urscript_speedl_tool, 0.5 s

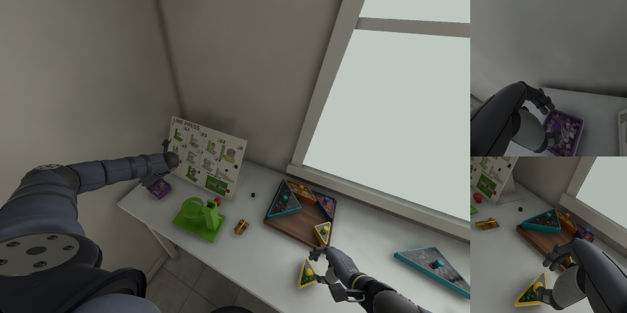R 245 618 153, -29 95 9, 14 -5 99, 34, tips 15 22 124, 23 71 125, 6 72 125, -10 40 66, -22 39 59. L -370 644 511, -11 95 29, 98 5 19, 34, tips 15 -22 125, 23 -72 126, 6 -71 126, -10 -40 66, -22 -39 59. Base. Camera 1596, 0 70 72, 100 0 0

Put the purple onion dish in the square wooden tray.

speedl(in_tool([0.000, 0.000, 0.000, 0.00, 0.00, 0.00]), a=5) # right
rq_move(164) # right
set_thumb([0.000, 0.000, 0.000]) # right
set_index([0.000, 0.000, 0.000]) # right
set_middle([0.000, 0.000, 0.000]) # right
set_ring([0.000, 0.000, 0.000]) # right
set_little([0.000, 0.000, 0.000]) # right
speedl(in_tool([-0.018, 0.008, 0.063, 0.00, 0.00, 0.00]), a=5) # left
rq_move(164) # left
set_thumb([0.000, 0.000, 0.000]) # left
set_index([0.000, 0.000, 0.000]) # left
set_middle([0.000, 0.000, 0.000]) # left
set_ring([0.000, 0.000, 0.000]) # left
set_little([0.000, 0.000, 0.000]) # left
set_base([0.000, 0.000, 0.000])
